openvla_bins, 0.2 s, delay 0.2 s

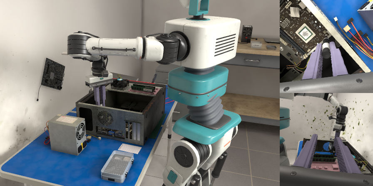R 117 -243 1631, -49 32 -81, -87 -19 45, 42. L -199 64 1381, -1 93 37, -80 22 -56, 17. Base. Camera 739, 1 -93 -38

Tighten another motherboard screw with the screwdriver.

128 128 128 128 128 128 84 128 128 128 129 52 97 0 128 128 128
